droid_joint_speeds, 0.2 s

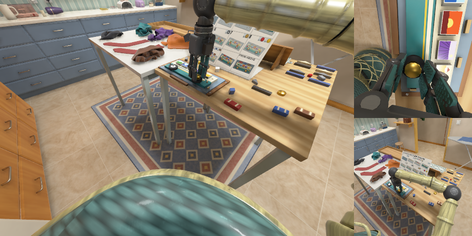R joints 115 16 91 99 -65 -95 -146, 607 137 876, 0 0 -100, 76 -65 0, 37. Torso joints 286. Base. Camera 111 30 1135, 62 25 -74, 38 -92 0

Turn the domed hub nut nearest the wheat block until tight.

[-0.11, -0.01, 0.13, 0.00, -0.09, -0.10, -0.71, 1.00, 0.004, 0.000, 0.000, 0.00]
